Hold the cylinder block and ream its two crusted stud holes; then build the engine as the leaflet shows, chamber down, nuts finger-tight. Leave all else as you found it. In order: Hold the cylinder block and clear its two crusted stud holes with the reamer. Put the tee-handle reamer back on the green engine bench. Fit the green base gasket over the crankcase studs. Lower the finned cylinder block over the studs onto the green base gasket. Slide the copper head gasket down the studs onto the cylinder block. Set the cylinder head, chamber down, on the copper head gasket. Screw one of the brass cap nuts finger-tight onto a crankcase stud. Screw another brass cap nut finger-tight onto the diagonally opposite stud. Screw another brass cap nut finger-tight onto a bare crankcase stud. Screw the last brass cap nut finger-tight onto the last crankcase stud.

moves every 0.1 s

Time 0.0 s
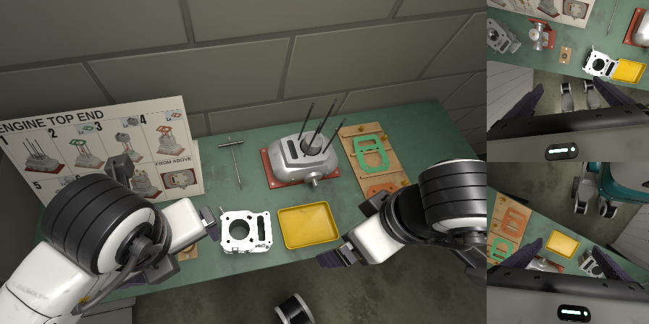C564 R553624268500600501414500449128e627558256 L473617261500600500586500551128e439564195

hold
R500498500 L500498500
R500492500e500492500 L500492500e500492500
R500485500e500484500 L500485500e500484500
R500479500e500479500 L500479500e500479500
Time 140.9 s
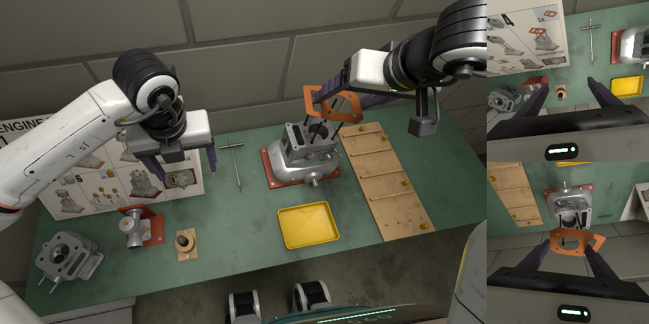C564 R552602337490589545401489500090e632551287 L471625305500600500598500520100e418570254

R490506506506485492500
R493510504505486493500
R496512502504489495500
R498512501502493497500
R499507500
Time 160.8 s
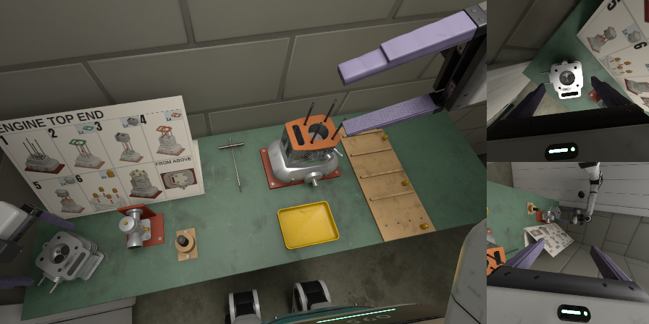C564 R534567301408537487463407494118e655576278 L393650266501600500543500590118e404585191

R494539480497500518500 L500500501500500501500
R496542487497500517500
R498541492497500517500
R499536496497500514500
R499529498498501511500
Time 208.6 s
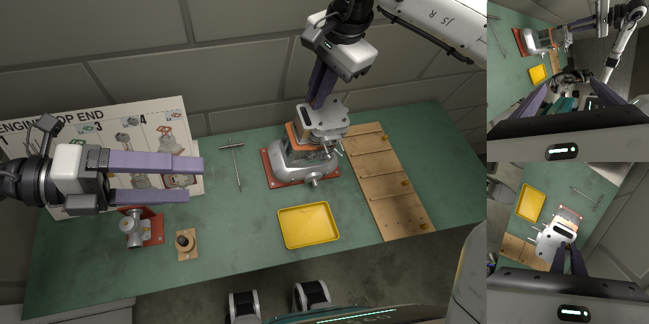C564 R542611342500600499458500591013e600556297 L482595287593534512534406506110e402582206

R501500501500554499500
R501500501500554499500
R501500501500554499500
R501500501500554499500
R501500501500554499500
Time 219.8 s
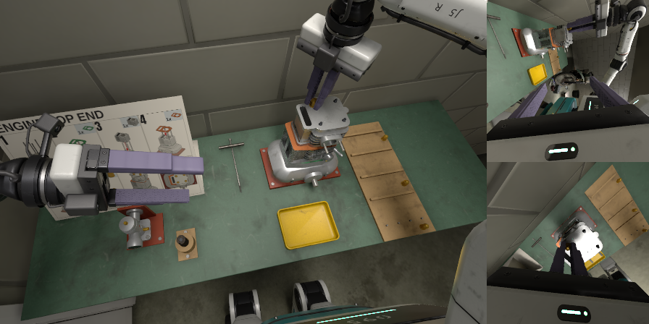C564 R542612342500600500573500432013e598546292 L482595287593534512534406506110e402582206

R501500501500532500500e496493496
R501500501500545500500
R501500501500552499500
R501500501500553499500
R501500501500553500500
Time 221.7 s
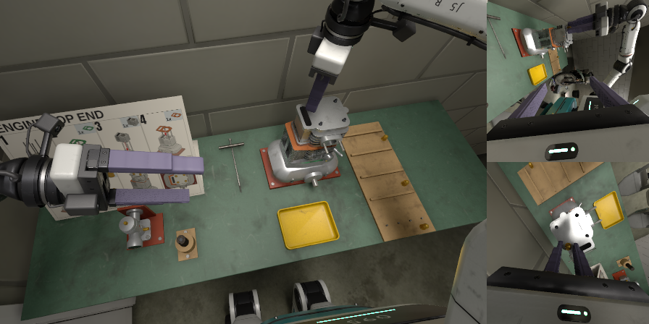C564 R542612342500600500455500411026e595541289 L482595287593534512534406506110e402582206

hold
R500500499500498500500
R500500500500481500500
R501500501500459500500
R501501501500448500500
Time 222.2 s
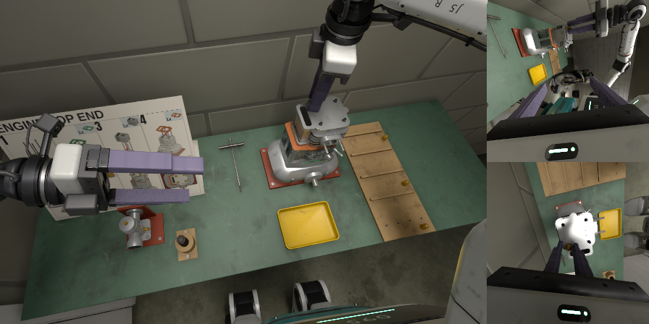C564 R542612343500600500494500400026e596542290 L482595287593534512534406506110e402582206

R500500500500446500500
R500500500500445500500
R500500500500445500500
R500501500500445500500
R499500500500445501500
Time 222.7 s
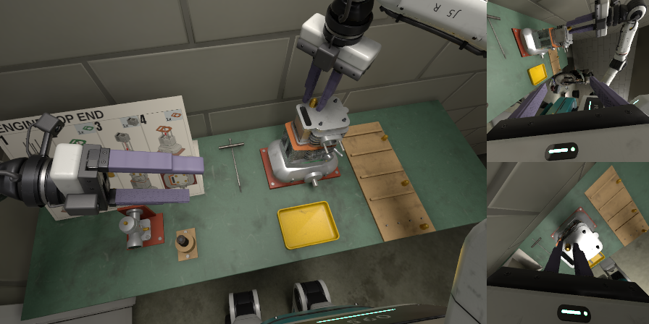C564 R542612342500600500582500443026e598547293 L482595287593534512534406506110e402582206

R500500500500446500500e503505502
R500500500500446500500
R500500500500445500500
R500500500500445501500
R500500500500445501500
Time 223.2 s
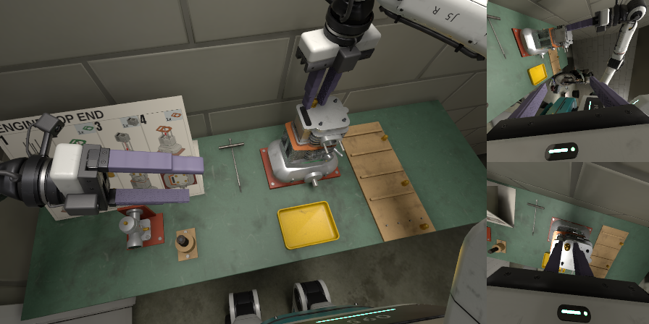C564 R542612342499600500591501541026e600551295 L482595287593534512534406506110e402582206

R500500500500445500500
R500500500500445500500
R500501500500445500500e501503501
R500500500500446500500
R500499500500446500500
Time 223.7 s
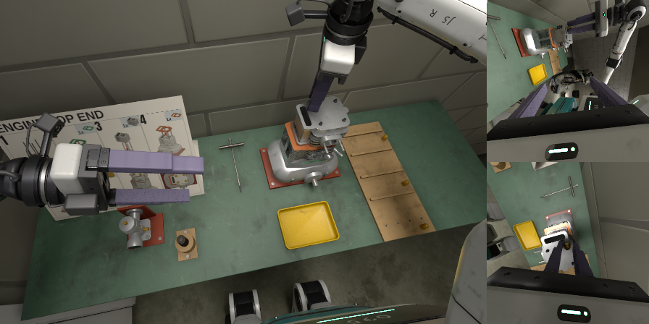C564 R542612342500600500512500599026e600554296 L482595287593534512534406506110e402582206

R500500500500445500500
R500501500500445500500
R500500500500445500500
R500500500500445500500
R500500500499445500500
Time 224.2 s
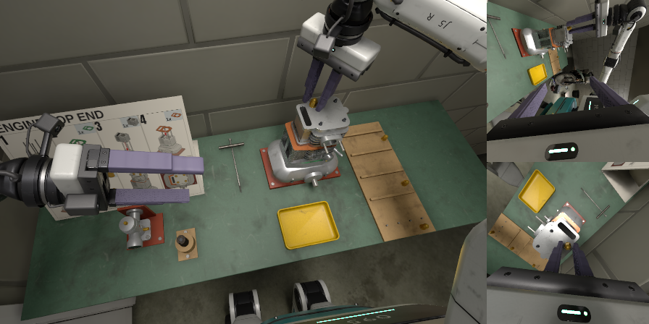C564 R542612343500600500421500561026e600557297 L482595287593534512534406506110e402582206

R500500500499447500500
R500500500500464500500
R500500500500485500500
hold
hold
R500501500500501500474
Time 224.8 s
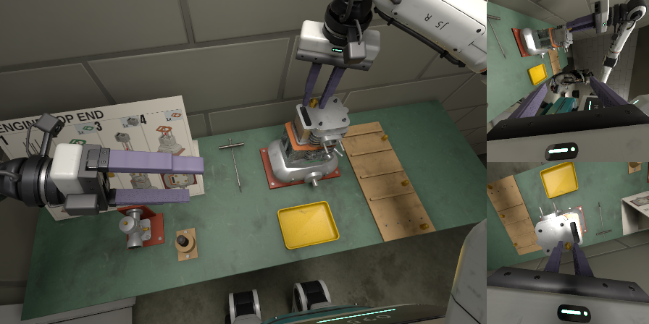C564 R542612343500600499403501523026e600559298 L482595287593534512534406506110e402582206

hold
hold
hold
hold
hold
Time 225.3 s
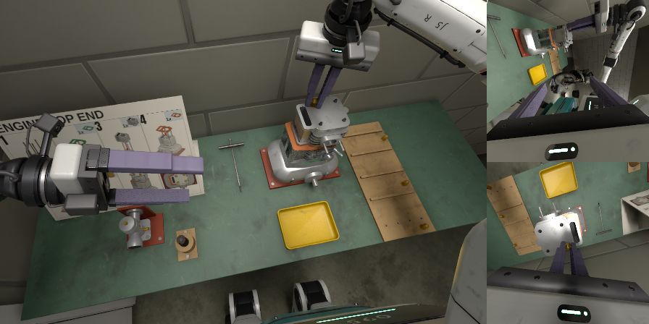C564 R542612343500600500403500523013e600559298 L482595287593534512534406506110e402582206

R501499500500501500500
R501499500500518500500e501494498
R501499500500540499500
R500500500500552499500
R500500500500555499500
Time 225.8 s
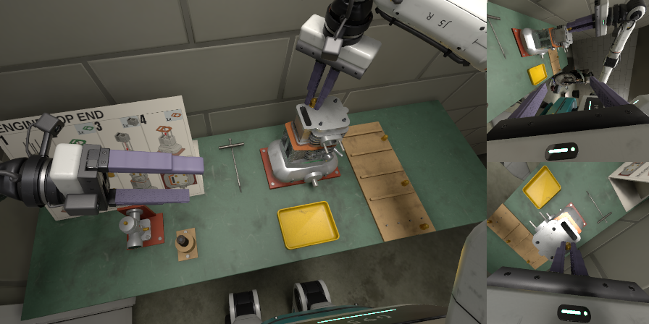C564 R542612342500600499425500567013e600557297 L482595287593534512534406506110e402582206

R500500500500555499500
R500500500500555499500
R500500500500555499500
R499500501500555499500
R499500501500555500500e498491496
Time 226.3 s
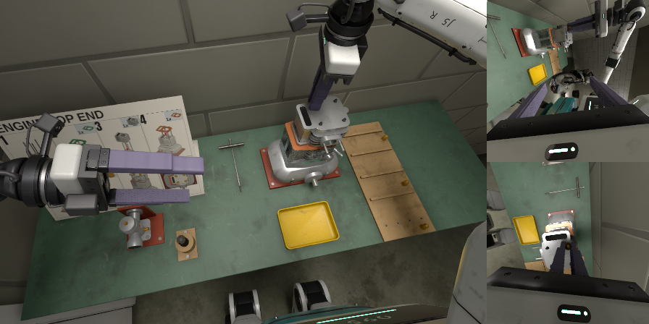C564 R542612342500600500519500598013e601555296 L482595287593534512534406506110e402582206

R499500502500555500500
R499500502500555500500
R500500502500555500500
R500500502500555500500
R500500503500555499500
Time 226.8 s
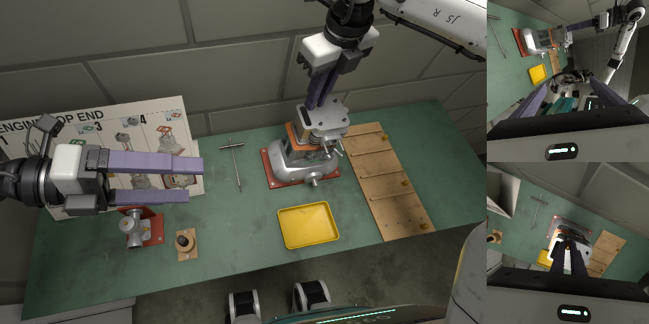C564 R542612342499600500594501535013e600551295 L482595287593534513534406506110e402582206

R500500503500555499500
R500500503501555500500
R501500503501556500500e497489495
R501500503501556500500
R500500500500491500500
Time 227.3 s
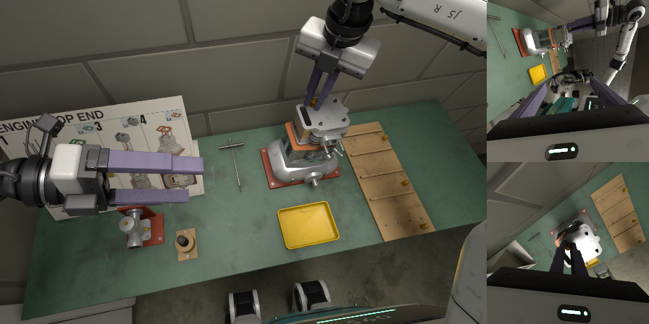C564 R542612342499600500580501440014e598547293 L482595287593534512534406506110e402582206

hold
hold
hold
hold
R500500500500505500500
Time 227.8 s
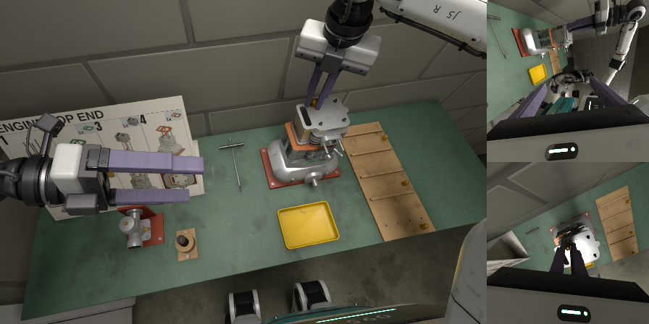C564 R542612342499600500593500463013e599548293 L482595287593534512534406506110e402582206

R500500500500510500500
R500500500500508500500
hold
hold
R500500500500502500519
hold
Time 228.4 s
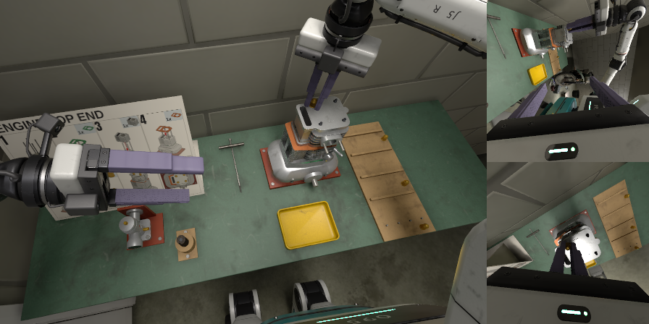C564 R542612342500600500590500456013e599548293 L482595287593534512534406506110e402582206

hold
hold
R500499500
R500490500
R502480500500499500500
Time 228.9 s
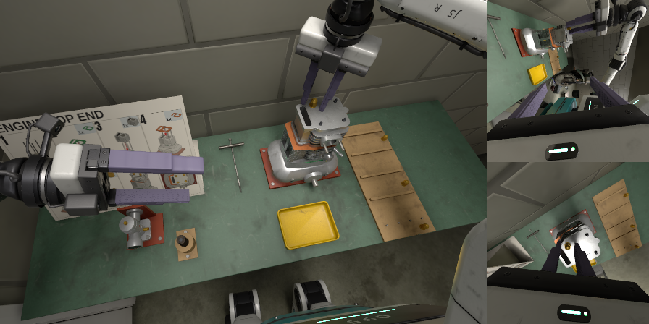C564 R542610342500600499589500455032e598547293 L482595287593534512534406506110e402582206

R514476503500494500500
R528478507500488500500
R540490510500485500500
R546502510500484500500
R549508511500483500500
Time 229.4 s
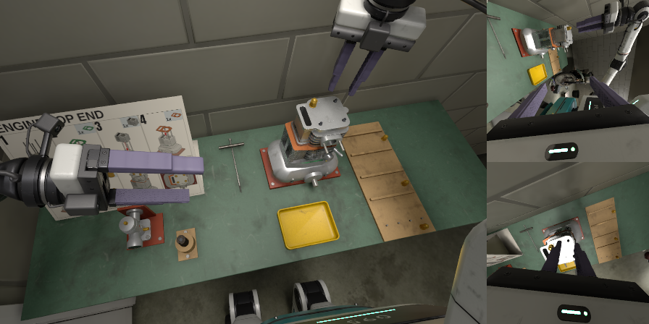C564 R558603345500600500597500474032e609546291 L482595287593534512534406506110e402582206

R549508511500483500500
R549506511500483500500
R549506511500483499500
R546515511500483499500
R541526510500483500500
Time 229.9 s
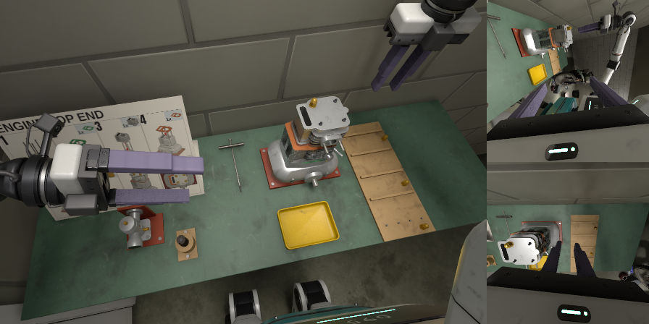C564 R584608351500600500600500506032e626551290 L482595287593534513534406506110e402582206

R535534508500483500500
R531539507500483500500
R528542506500483500500
R526543506501483500500e515517499
R525544506501483499500
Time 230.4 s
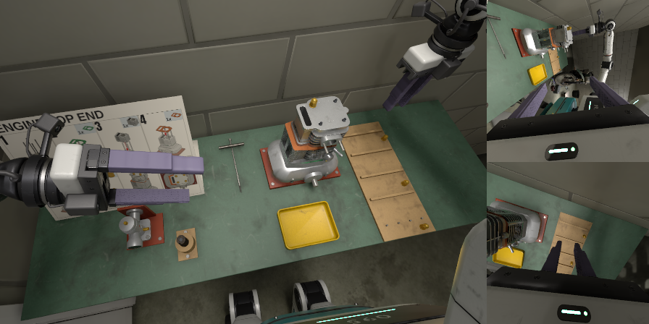C564 R601629354499600499593501538032e637562289 L482595287593534512534406506110e402582206

R524544505500483500500
R523545505500484500500
R523545506501484500500
R522545505501483500500
R521544505501483500500
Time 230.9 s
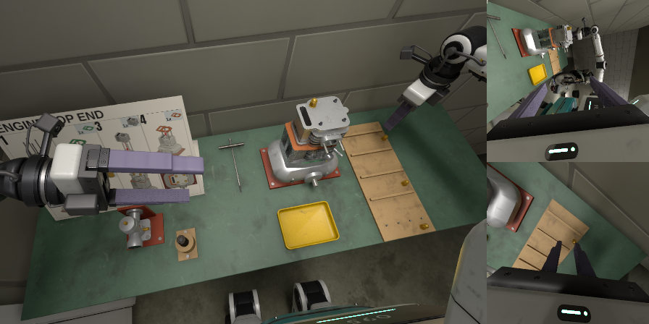C564 R614654357500600500576500565032e641574289 L482595287593534513534406506110e402582206

R518538505500486500500
R513529503500489500500
R506516502
hold
hold
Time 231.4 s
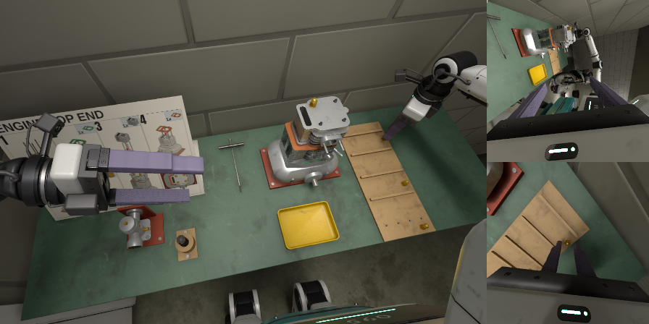C564 R620667358500600500564500576032e642580289 L482595287593534512534406506110e402582206

hold
hold
R500506500500498500500
R500512499501497500500
R500517499
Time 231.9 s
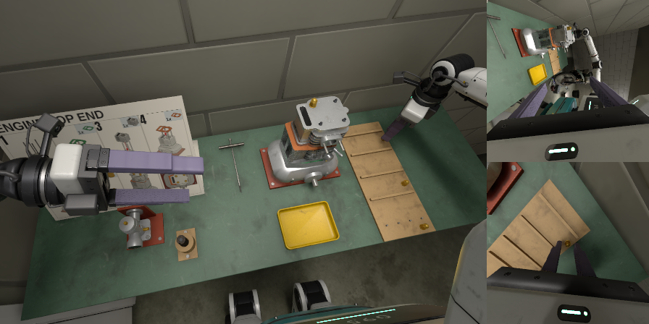C564 R620669358500600500563500578032e642581289 L482595287593534512534406506110e402582206

R500517500
R499511501
hold
hold
hold
R501500500500500500468
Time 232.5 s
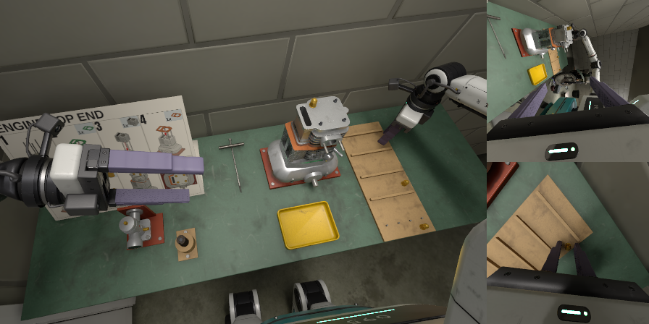C564 R620674358500600501563500578032e641584290 L482595287593534512534406506110e402582206

hold
hold
hold
hold
hold
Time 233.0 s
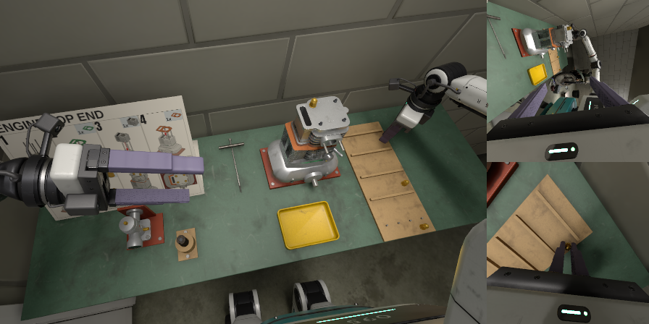C564 R620674358500600501563500578015e641584290 L482595287593534512534406506110e402582206

hold
hold
R500489500
R500476500500499500500e502486499
R500461500500493500500
R499452499499486500500
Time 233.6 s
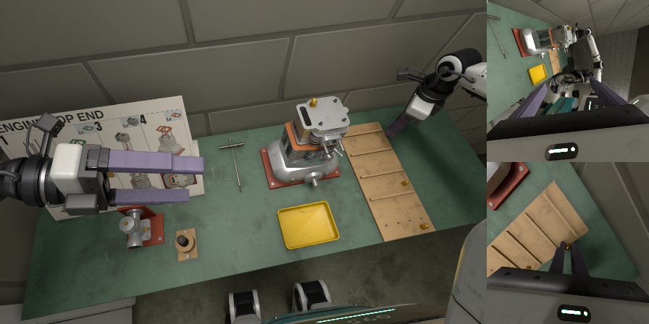C564 R620662358500600501557499582015e642578289 L482595287593534512534406506110e402582206

R499447500499483500500
R500446500499482500500
R500445500500482500500
R500446499500482500500
R497446499499482500500
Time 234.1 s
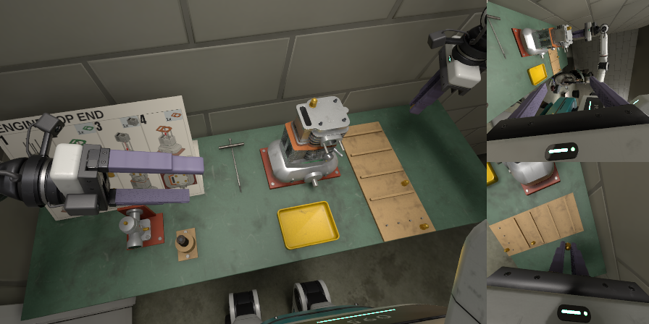C564 R620632358500600501526499597015e643568286 L482595287593534512534406506110e402582206

R493447498499482500500e489477500
R486450494500482499500
R478453490500482499500
R468461486500482500500
R461470482499482500500
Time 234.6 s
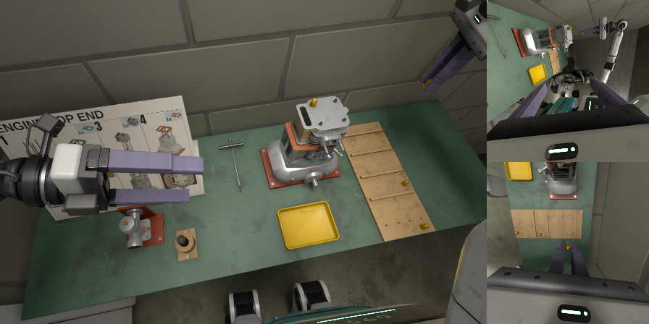C564 R608607353500600501492499600015e638557286 L482595287593534512534406506110e402582206

R456480480499482500500
R452488479499482500500
R451494478499482500500e487492502
R450497477500482501500e487492502
R451499477500482501500e485493504
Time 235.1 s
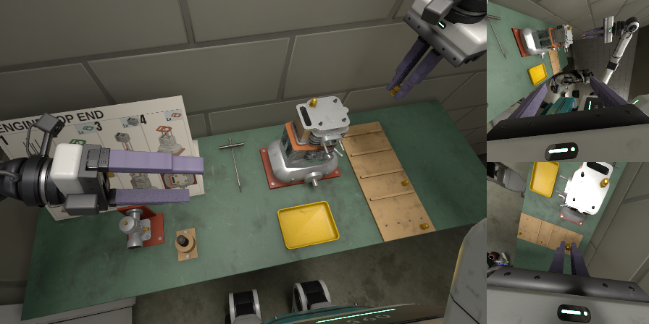C564 R581602342501600500458500591015e631551287 L482595287593534512534406506110e402582206

R451499478499482501500
R450497478499482501500
R453497479500482500500
R467503485500484500500
R483511492500487501500
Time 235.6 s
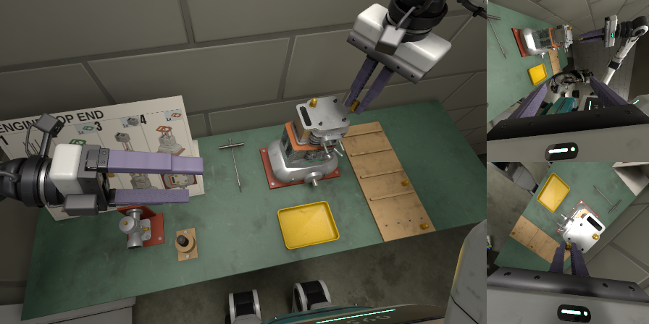C564 R559602332501600500432501573015e620549291 L482595287593534512534406506110e402582206

R494516497500493501500
R499516500500494501500
R500510500500477500500
R500503500500457500500e500505502
R500500500500447500500
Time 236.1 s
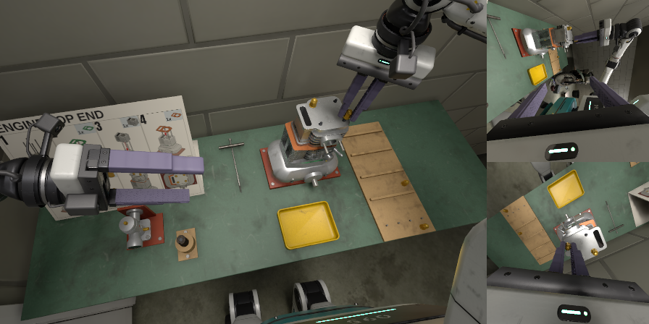C564 R558608332500600500406500533015e621553292 L482595287593534512534406506110e402582206

R500499500500445500500
R501500500500445500500
R500501501500448500500e500505502
R500500500500467500500
hold
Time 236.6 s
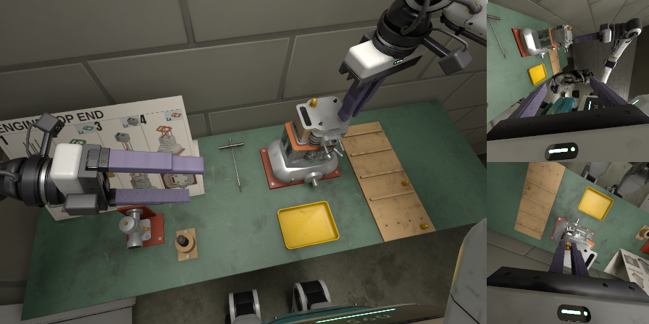C564 R558608332500600500411500455015e621556294 L482595287593534512534406506110e402582206

hold
hold
R500502500
R500503500
R500505501
R500505501
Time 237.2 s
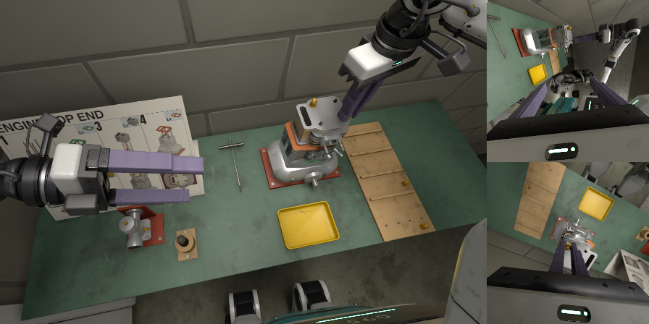C564 R558609332500600500411500455015e621557294 L482595287593534512534406506110e402582206

R500505500
R500504500
R500504500
R501502500499503499500
R501502501499521500500
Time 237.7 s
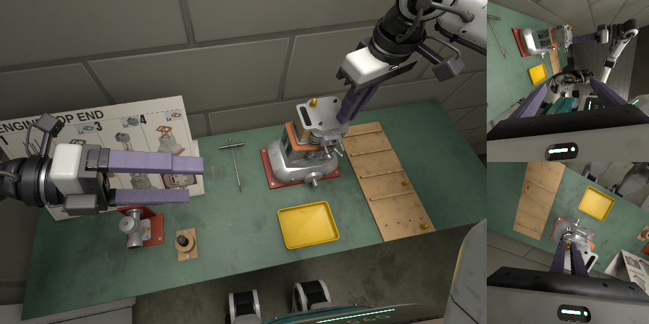C564 R558611332500600500410500456013e621557294 L482595287593534512534406506110e402582206

R501502501500541500500
R501502501500551499500
R501502500500553499500e499492497
R500502500500553500500
R500502501500553500500
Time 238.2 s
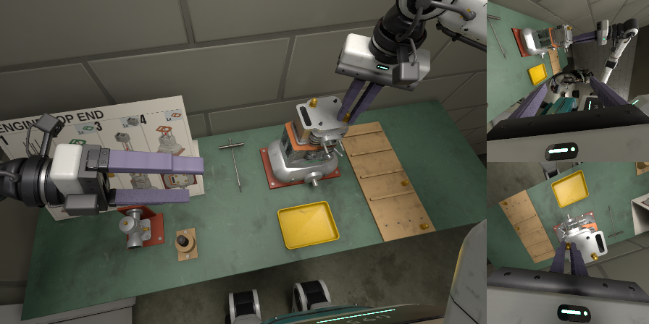C564 R558611332500600500409500541013e621554293 L482595287593534512534406506110e402582206

R500502501500553499500e499492497
R500502501500553499500
R500502501500553500500
R499502501500553500500e498491496
R499502501500553499500
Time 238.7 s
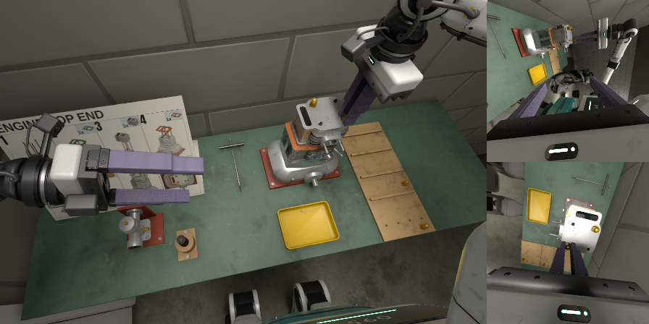C564 R558611331499600500484500599013e621550291 L482595287593534512534406506110e402582206

R499502502500553499500
R499502502500553500500
R499502502500553500500e497490495
R499502502500553500500
R499502502500554500500
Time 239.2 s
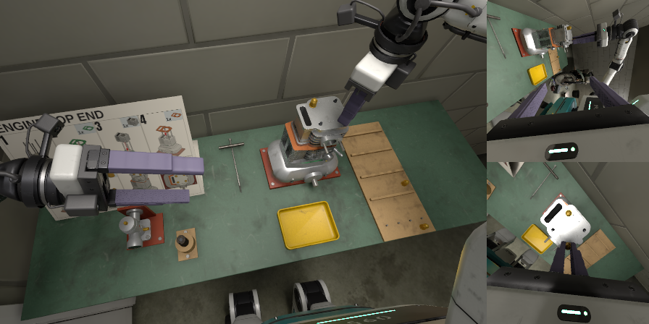C564 R558611331500600500573500568013e620545288 L482595286593534513534406506110e402582206

R500502503500554500500
R500502503500553499500
R500502503500553499500e494488494
R500502503500553500500
R500502503501553500500
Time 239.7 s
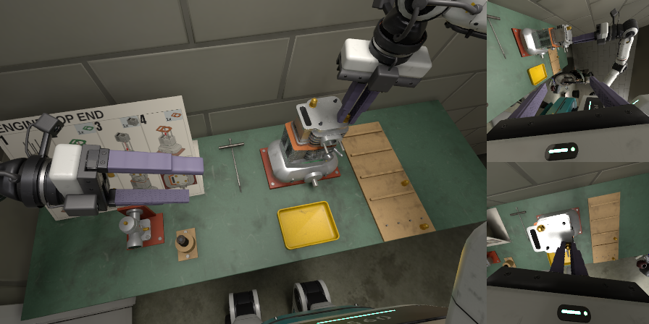C564 R558611331500600500597500477013e617540286 L482594286593534512534406506110e402582206

R501502503501553499500
R501502503500553499500
R501502503500554499500e496495497
R501502503500554499500
R501502503500553499500e498499499
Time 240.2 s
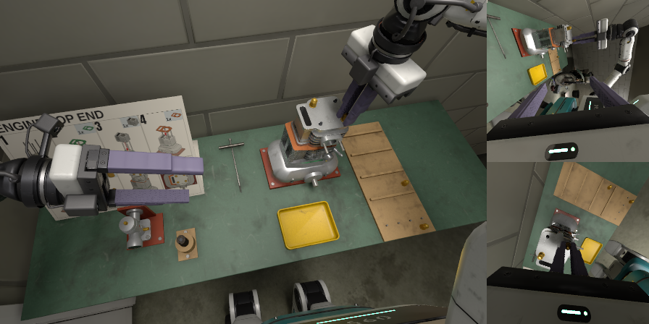C564 R558611331499600500534500406013e615536283 L482595287593534512534406506110e402582206

R502502502500553499500
R502502502500550499500
R502502502500531499500
R502502502500511499500
hold
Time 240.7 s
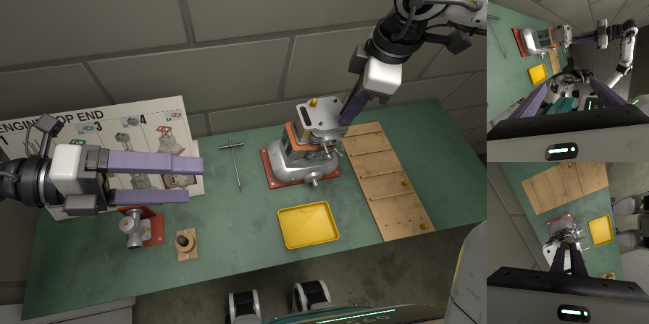C564 R557611331499600500469500405013e614534282 L482595287593534513534406506110e402582206

R502502502500501499500
hold
R500500501500500500500
hold
hold
hold
R500500500
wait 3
R500500500500500500513
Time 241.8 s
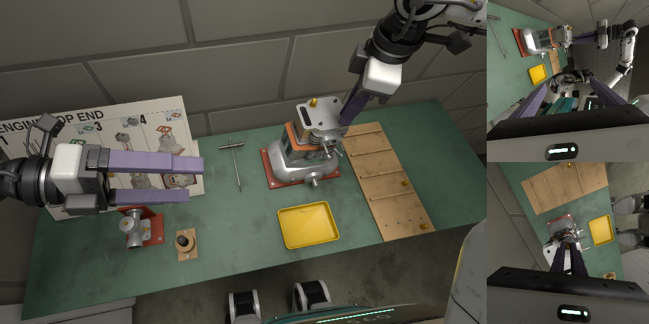C564 R557611331499600500469500405013e614534282 L482595287593534512534406506110e402582206

hold
hold
hold
hold
R500501501500486499500
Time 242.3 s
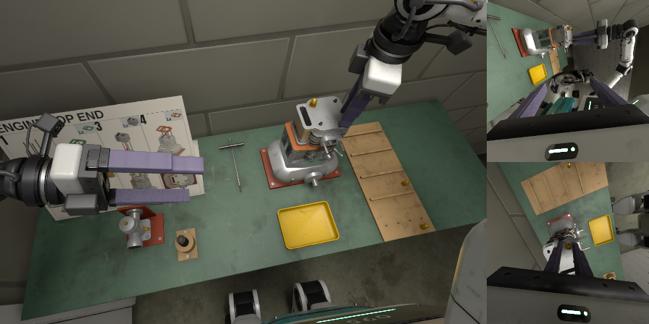C564 R558611331500600500471500404026e614534282 L482595287593534512534406506110e402582206

R501502501500465499500
R501501501500452500500
R501500500500448500500
R500500500500447500500
R500500500500447500500
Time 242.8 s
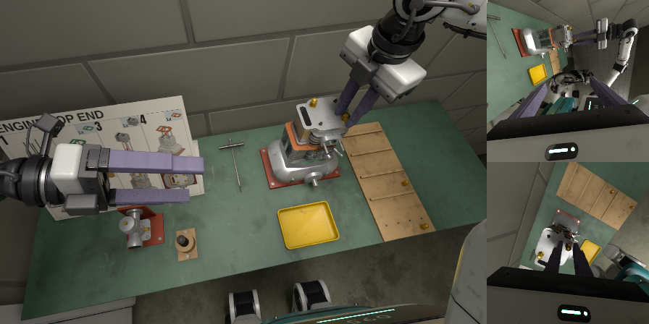C564 R558611332500600500558500418026e617540286 L482595287593534512534406506110e402582206

R500500500500448500500
R500500500500448501500e504508504
R500500500500447500500
R500500500500447500500
R500500500500448500500
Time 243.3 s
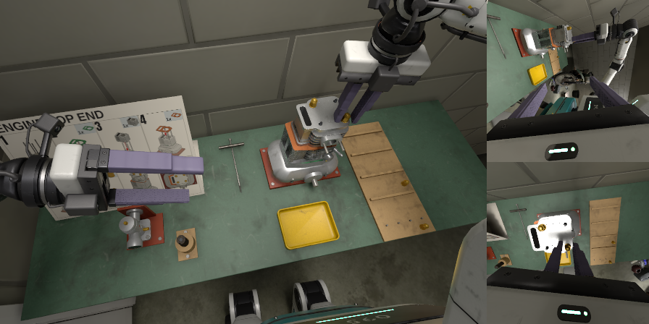C564 R558611332500600500600500503026e619545288 L482595287593534512534406506110e402583206

R500500500500448501500
R500500500500447500500
R500500500500447500500e501507504
R500500500500447500500
R500500500500448500500
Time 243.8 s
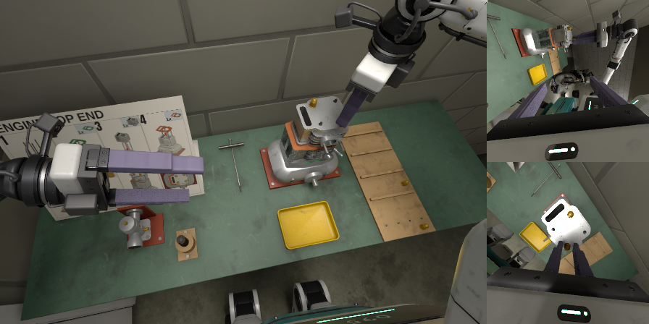C564 R558611332500600500552500585026e621550291 L482595287593534512534406506110e402582206

R500500500500448500500
R499500500499447500500e499506503
R500500500499447500500
R500500499500447500500
R500500500500447501500
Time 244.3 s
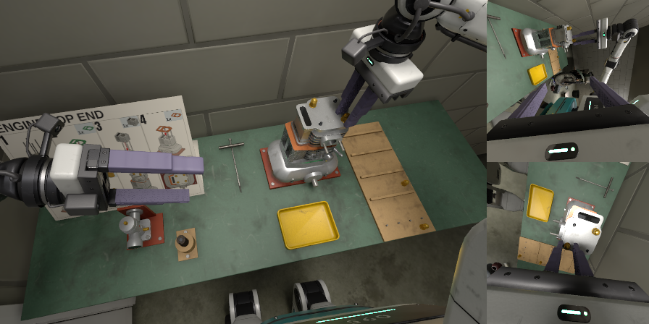C564 R558611332500600500457500590026e621554293 L482595287593534512534406506110e402582206

R500500500500448500500
R500500500500448500500e499504502
R500500500500447500500
R500499500500447500500
R500500500500447500500
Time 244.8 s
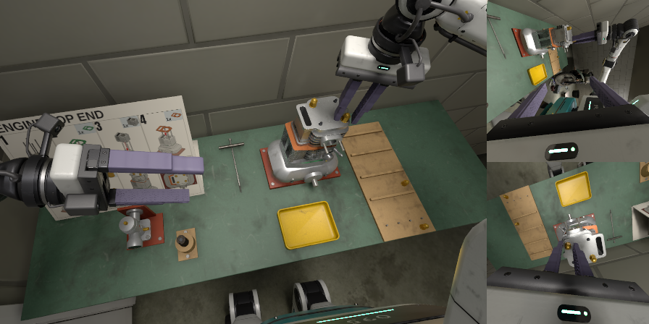C564 R558611332500600500401500514026e621558294 L482595287593534512534406506110e402582206

R500500500500448500500
R500500500500448500500e500503501
R500500500500447500500
R500500500500447500500
R500500500500461500500
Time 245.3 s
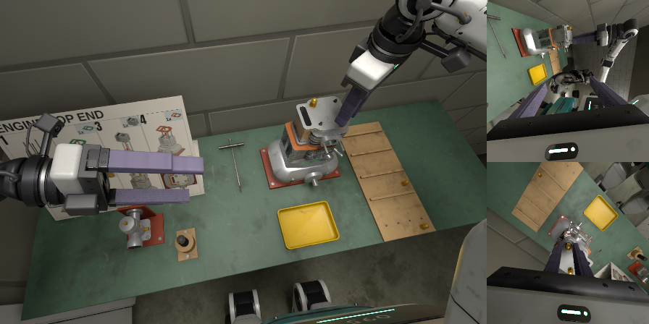C564 R558611332500600500432500427026e621561295 L482595287593534512534406506110e402582206

R500500500500482500500
R500500500
hold
R500500500500501500474
hold
